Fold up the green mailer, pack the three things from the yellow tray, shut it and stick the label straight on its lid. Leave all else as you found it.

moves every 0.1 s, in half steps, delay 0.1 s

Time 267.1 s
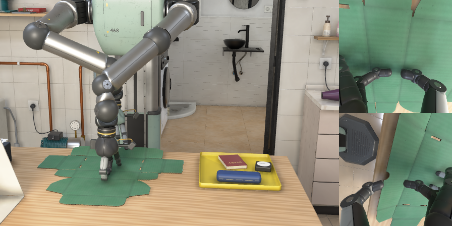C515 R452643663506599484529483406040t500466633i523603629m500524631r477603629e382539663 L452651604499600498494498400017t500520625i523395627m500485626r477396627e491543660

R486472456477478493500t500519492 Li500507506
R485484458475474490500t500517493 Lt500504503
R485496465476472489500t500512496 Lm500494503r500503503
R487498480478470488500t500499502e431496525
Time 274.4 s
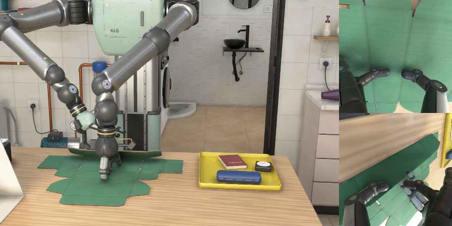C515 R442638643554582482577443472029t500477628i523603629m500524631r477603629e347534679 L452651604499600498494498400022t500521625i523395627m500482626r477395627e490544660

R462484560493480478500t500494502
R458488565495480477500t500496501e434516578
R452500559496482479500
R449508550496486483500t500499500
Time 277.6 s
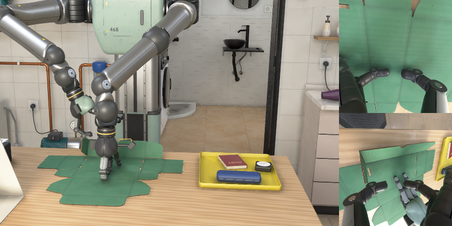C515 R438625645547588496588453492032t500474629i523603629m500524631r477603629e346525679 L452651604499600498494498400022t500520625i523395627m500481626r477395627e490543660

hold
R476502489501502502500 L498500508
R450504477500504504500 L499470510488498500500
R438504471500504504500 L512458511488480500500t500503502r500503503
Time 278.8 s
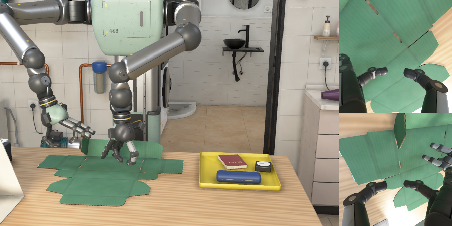C515 R413631625533594495593467487032t500474629i523603629m500524631r477603629e345523679 L467642615506600494570491429031t500526629i523400631m500477630r477399630e518538654

R494530447502500518500 L545494530499432498500
R495534458501500516500 L547494532499432498500e535502503
R496538472500500512500 L544496529499436498500e530496502
R498542482499500510500 L536512522502448499500e519506504
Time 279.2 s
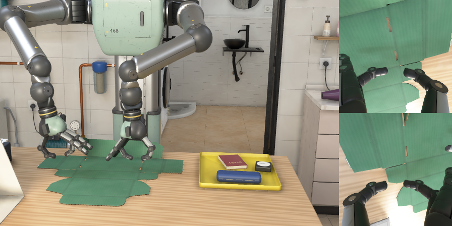C515 R411639614522598497597478486032t500474629i523603629m500524631r477603629e359525670 L477641621510599497595490472031t500526629i523400631m500477630r477399630e528539654

R501544490501502509500 L522526517502464499500
R502536492500502507500 L511534510500482500500
R500532496 L505536504
R499524498 L501534502
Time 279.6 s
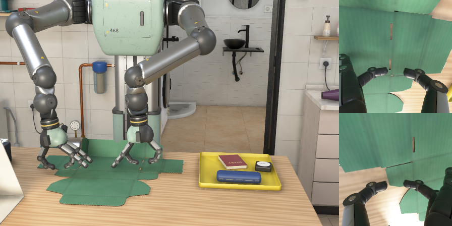C515 R411647612516599498598484486032t500474629i523603629m500524631r477603629e367531667 L482647624510599499599490494031t500526629i523400631m500477630r477399630e531542656

R499518503 L499530503i500498498
R501508502 L500526504i500499499r500499499
Li500502502r500499499
R500504500 L499516506m500499501
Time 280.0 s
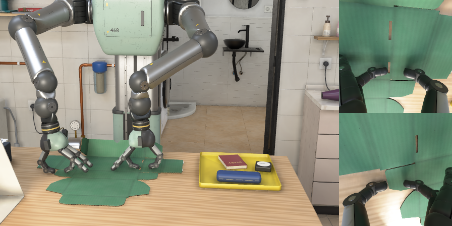C515 R411650612516599497598484486031t500474629i523603629m500524631r477603629e369534666 L482650623506600499600494494031t500526629i523396628m500477630r477395627e533544657

Li500502502
L499516506i500502501
R508502502 L499522506
R517500501 L499526506m500498502
R521500499t500499502 L499526506i500503503m500498503
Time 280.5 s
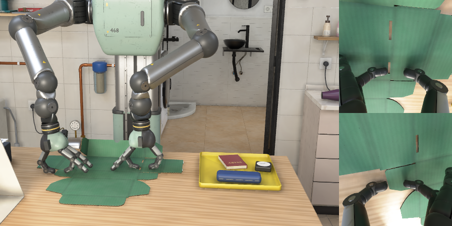C515 R412651612516599497598484485031t500475628i523603629m500524631r477603629e370534666 L482651623505600499600495494031t500526629i523396628m500477629r477395627e533544657

R522500500t500501501 L499526506i500504503
R520494501t500504501e512494492 Lm500497504
R517486501t500506500 Li500504502r500501500
R517474501t500508499 Li500505503m500496505
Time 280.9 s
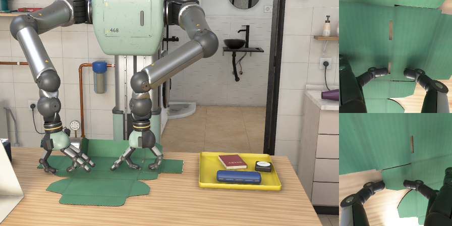C515 R413650611515599497598485485037t500468631i523603629m500524631r477603629e372533665 L482651623504600500600496494031t500526628i523397628m500478629r477395627e534545657

R520464501t500511497 Li500505503
R526456500500500496500t500513496 Li500505502m500495505r500502501
R535454499500500493500t500514495 Li500505502m500494505r500502501
R547458499499500484500t500515494 Li500502500m500493505r500501500
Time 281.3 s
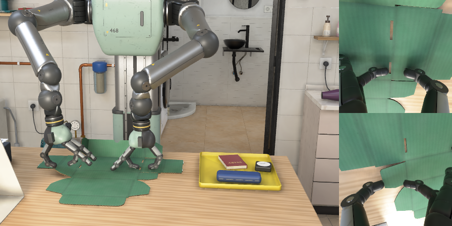C515 R415643611515599497598484485039t500467632i523603629m500524631r477603629e370529665 L481651623503600500600496493029t500526629i523397629m500479629r477397629e534545657

R554468499497498473500t500515494 Li500502499m500492506r500501499
R553486497496498467500t500512496 Li500501499m500491506r500499498
R543500496496500464500t500506498 Li500501500m500490506r500499497
R540504496495502463500t500501500 Lt500499501m500489506r500498496
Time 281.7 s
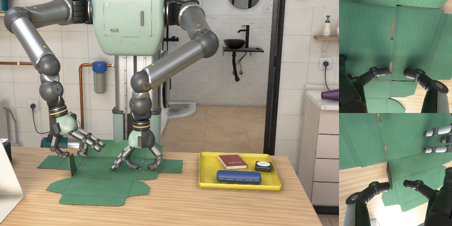C515 R425635611531595495594469487024t500482625i523603629m500524631r477603629e365528667 L481651623503600499600497494028t500526629i523399629m500480629r477398629e534545657

R538508497494500461500t500498502 Lm500488506r500497496
R541516497494500461500t500495504 Lm500487506r500496495
R539524499493500464500t500494504e493552514 Lt500500501m500487506r500496494
R537532498495500470500t500493504 Li500501501m500486506r500495493
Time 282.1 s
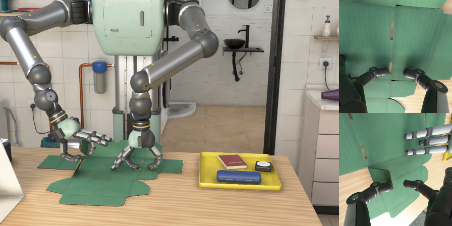C515 R434637610556583492582444488023t500482626i523603629m500524631r477603629e359537672 L481650623504600499600496494028t500525629i523398629m500479629r477397628e534545657

R529534498496500479500t500493503 Lr500496494
R519524500497500488500t500494502 Lt500501501i500502502m500485507r500495494
Rt500495501 Li500504503r500495493
R503506501 Lt500502501i500505504m500485507r500495492
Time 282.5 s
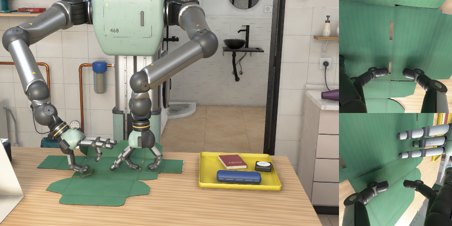C515 R440642610568572490572431490029t500476629i523603629m500524631r477603629e360545674 L481651623505600499600495494029t500524629i523396627m500478629r477395626e533545657

Li500505505r500494492
R498504501503500501500t500495502 Lt500504501m500483508r500495492
R484488501503498512500 Lt500505501i500506506m500482508r500500499
R465470501504496528500 Li500503503m500482508r500502503
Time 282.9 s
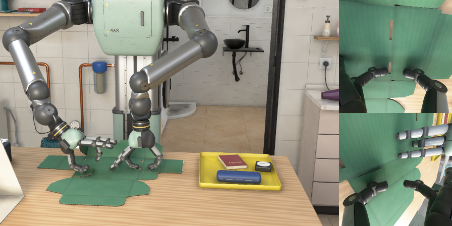C515 R441642610568573490572431490030t500475628i523603629m500524631r477603629e360545673 L482651623505600500600495494030t500525629i523395627m500477629r477392624e532545657

R458470501504496536500 Lt500504501i500504504m500481508r500503503
R460486504504496536500t500501500 Li500505505m500481508
R461498506505494537500t500502499 Lt500503501m500480509r500505504
R463496505505496537500t500503499 L499522506i500506505
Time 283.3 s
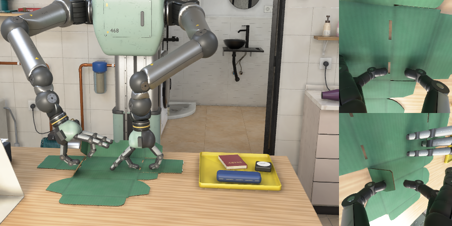C515 R432638611549587494586450491034t500471630i523603629m500524631r477603629e361534670 L482651623505600499600495493034t500528629i523395627m500476629r477393625e533545657

R477482508503496531500 L499500506i500506505m500480509r500504504
R490470514503496527500e530456483 L499474506t500501500m500479508r500505505
R496464519503496524500e531454485 L496452505t500498499i500505504m500482506r500503503
R497462525503496524500 L499438506500500496500i500499500m500496501r500501501e498454489
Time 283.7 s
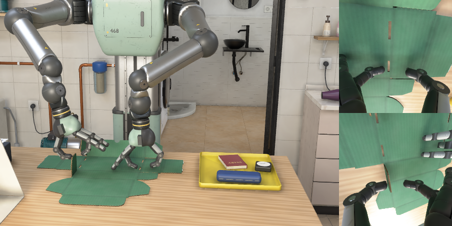C515 R426635612528596497596472492032t500474629i523603629m500524631r477603629e367526666 L482648623507600500600493494047t500530630i523400631m500465636r477397629e533543656

R497468535502498522500 L509440511500498507500i500497498m500513495r500499499e527448494
R500476545501498521500 L516444514500498519500m500516494e565460508
R501488554500498519500 L522450519501498528500t500499500m500513495e591480523
R502496558500500519500 L523452521503498534500m500507497
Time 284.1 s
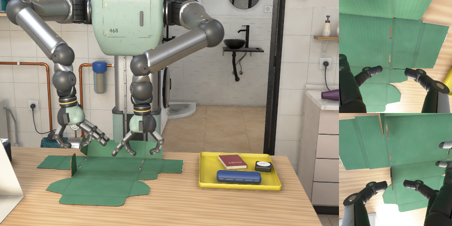C515 R425629619512599499599488494032t500474629i523603629m500524631r477603629e371517665 L483636625502600499600498495042t500528629i523398630m500468634r477398630e541534656

R502504558502500518500 L524456523502496537500
R501512557502500518500 L522460526502496537500
R500528540501500513500 L519464538502498537500
R498544523501500509500 L519468552502498537500
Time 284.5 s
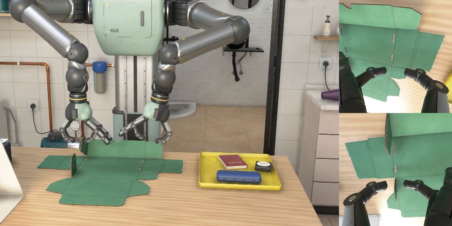C515 R425629631498600500600502494032t500474629i523603629m500524631r477603629e373516664 L487626629476597500597524497035t500527629i523398629m500474631r477398629e564532666

R498552508501500509500 L516482570502496532500
R500552504500500507500 L514494586501496531500
R499552503500500504500 L515498595501496531500
R497546502500500504500 L514500596501496531500
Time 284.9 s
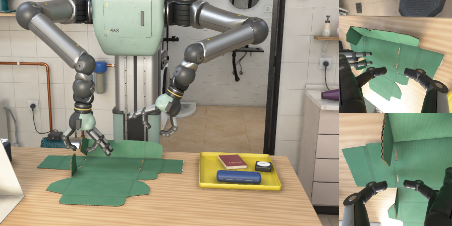C515 R425640634492600500599508494032t500474629i523603629m500524631r477603629e379523662 L491622643453588500588547499035t500527629i523398630m500475631r477398629e583535683

R497534502e516534499 L509506592501496531500
R498524501e502532503 L506514584499496529500
R498520501 L498538560501498523500
R497518502 L487560532500500519500
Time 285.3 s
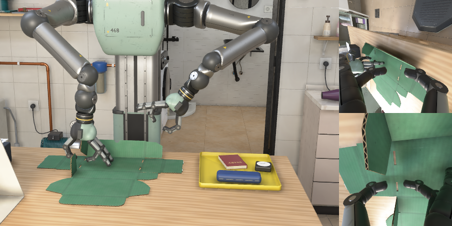C515 R425648634490599501599510494032t500474629i523603629m500524631r477603629e382530662 L493623663435576498576565502035t500527629i523398630m500475631r477398629e596536703

R498520501i500499501r500499501 L481572515500500514500
R498524501 L483568506500500512500
R499520503i500498502r500498502 L490544504500500507500
Ri500497503r500497503 L498516504
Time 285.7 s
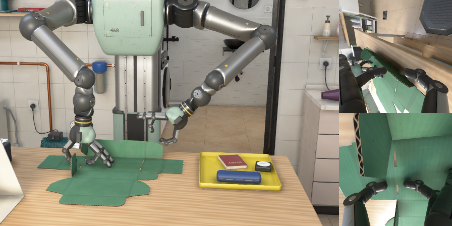C515 R425650634493600500600507495031t500474629i523606626m500523630r477606626e380532663 L490637668426568498568574502035t500527629i523398630m500475631r477398629e594543703

hold
Ri500496504m500501502r500496504 L500498500
Ri500495505r500495505
hold
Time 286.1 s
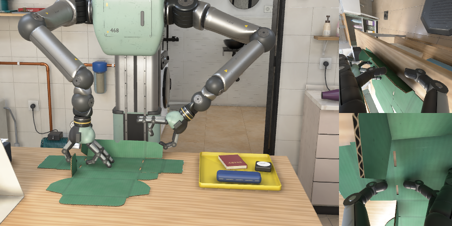C515 R425651634494600500600506495031t500475629i523605626m500523629r477605626e379532663 L490639668426567498567574502035t500527629i523398630m500475631r477398629e593545703

Ri500494505r500495505 L499500498
Ri500496503m500502503r500496503 L498500497
Ri500496504r500497503
Ri500494506r500496504
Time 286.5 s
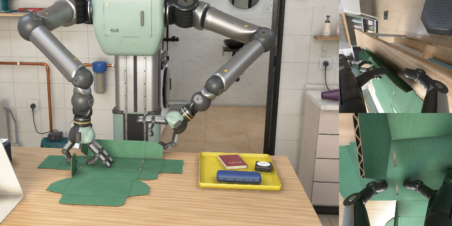C515 R425651633495600500600505495030t500475629i523604627m500523630r477604627e379532663 L489639668426567498567574502035t500527629i523398630m500475631r477398629e593545703

Rr500494506
Rm500503503r500495505
R498518504i500495504r500496504 L500496488t500498500m500501500
R498522504m500504503 L501494468t500499499m500505498r500501501
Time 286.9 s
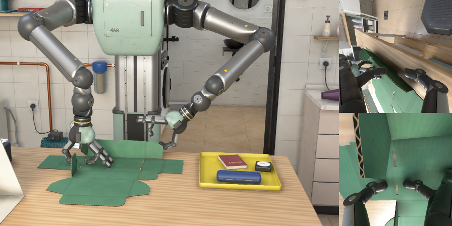C515 R425650633495600500600505495030t500475629i523604628m500523630r477604628e379532663 L489639667426567498567574502035t500527629i523398630m500475631r477398629e593545703

R498524504i500495505 L500492452t500501500m500501500r500499500
R498524504i500493506m500505504 L500490448t500500499m500502499
Ri500492507 L498490449t500499500m500499501e486496471
Rm500506504 L495488451
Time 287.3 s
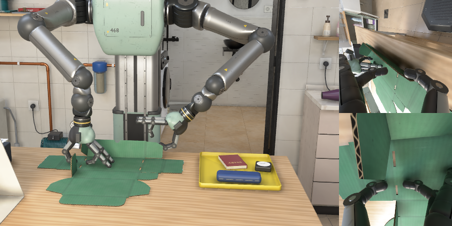C515 R425651633496600500600504495030t500475629i523604628m500522629r477604628e378533663 L490637659426567498567574502032t500527629i523398630m500477630r477397628e591545700

L488488451
Ri500492507m500507505r500496503 L483490454
L472490456
Rm500508505r500495504 L460492464t500499500
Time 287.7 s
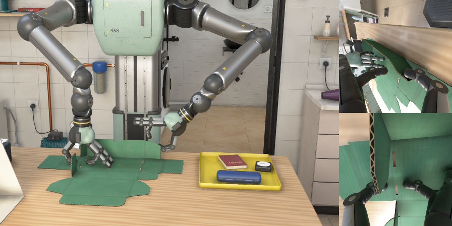C515 R425651633496600500600504495029t500475629i523604628m500522629r477604628e378533663 L488635649426567498567574502032t500526629i523398630m500476631r477399630e588545693

Ri500491507 L449494476500502496500
Rm500509506 L442494492500504488500
Ri500491507 L440496510500506481500
Rm500510506 L443500527500508474500t500498500
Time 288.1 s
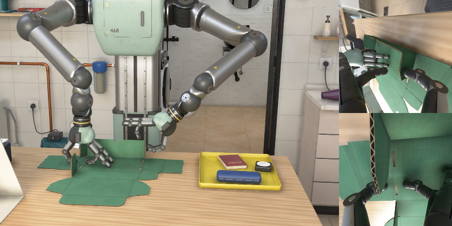C515 R426651633497600499600503495029t500475629i523603628m500522629r477602629e378533663 L478634643428570499570572501032t500526629i523398630m500476631r477399630e581547686

Ri500491508m500511506 L453506537501510471500e450492449
Rr500496502 L463512543499510472500
Rm500512506r500497501 L472514542498510475500
Ri500492507r500498500 L479518542499508479500
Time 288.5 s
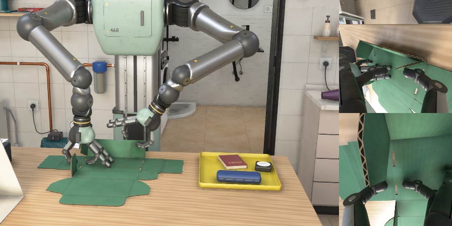C515 R426651633497600499600503495029t500475629i523603629m500522630r477602629e378532663 L468635650443582503582557495031t500525629i523398630m500476631r477399630e572546676

Ri500490508m500513506r500499500 L489502528500502486500t500500501
Rr500500499 L502472503500492493500
Rm500514506r500501498 L510452494499482498500
Ri500492506r500501497 L508448509499474503500t500501500
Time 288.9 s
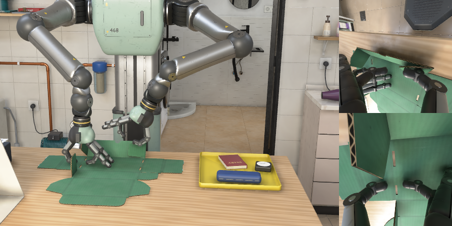C515 R426651633497600500600503495029t500475629i523603629m500522630r477603629e378532663 L465634656453588503588547495031t500525629i523398630m500476631r477399630e567546672

Ri500491507r500502496 L504464536501472509500
Rm500515507r500503496 L503494560499472517500
Ri500490508r500503495 L504524559498478523500e555532567
Rm500515507r500503496 L507550536497484525500e545538566
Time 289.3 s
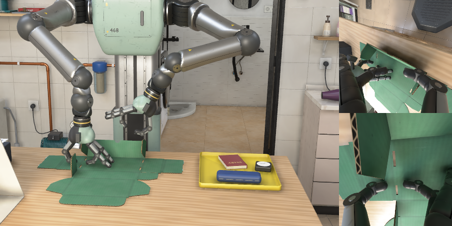C515 R425651633496600500600504495030t500475629i523604628m500523629r477604628e378532663 L466627662448585492584553512031t500525629i523398630m500476631r477399630e575546679

Ri500489509r500503495 L506550498495490522500
Rm500515507r500504494 L505526463497496514500
Rm500516507r500504494 L502502440498500508500
Ri500488510r500505493 L500496433499500506500
